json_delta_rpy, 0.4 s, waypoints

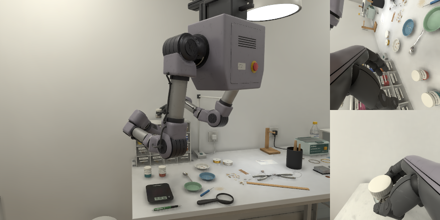R 666 -142 1114, 47 69 -54, 85 -53 7, 38, tips 15 18 125, 23 70 125, 5 73 126, -12 43 56, -28 40 51. L 424 80 996, 58 -21 -79, 36 93 1, 57, tips 15 -11 124, 24 -83 126, 5 -82 125, -11 -40 66, -27 -38 60. Base. Camera -511 743 1332, 77 -62 -13, -63 -78 -3

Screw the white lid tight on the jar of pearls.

{"right": {"position": {"x": 9.8, "y": 8.8, "z": -30.2}, "rotation": {"roll": -0.7, "pitch": 0.4, "yaw": 2.0}, "grip": 0.24, "thumb": {"thumb_x": 4.6, "thumb_y": 37.4, "thumb_z": -12.3}, "index": {"index_x": -1.9, "index_y": -17.8, "index_z": -5.3}, "middle": {"middle_x": 0.0, "middle_y": -18.9, "middle_z": -7.1}, "ring": {"ring_x": 0.1, "ring_y": 0.1, "ring_z": 0.0}, "little": {"little_x": 0.4, "little_y": -0.8, "little_z": -0.1}}, "left": {"position": {"x": -0.4, "y": -0.1, "z": -0.2}, "rotation": {"roll": -0.1, "pitch": 0.1, "yaw": -0.1}, "thumb": {"thumb_x": 0.9, "thumb_y": 0.3, "thumb_z": 0.0}, "index": {"index_x": 0.2, "index_y": -0.6, "index_z": 0.0}, "middle": {"middle_x": 0.0, "middle_y": 0.3, "middle_z": 0.0}, "ring": {"ring_x": 0.0, "ring_y": 0.0, "ring_z": 0.1}, "little": {"little_x": -0.3, "little_y": -0.1, "little_z": -0.6}}, "base": {"forward": 0.1, "left": 0.1, "turn_left": 0.0}}
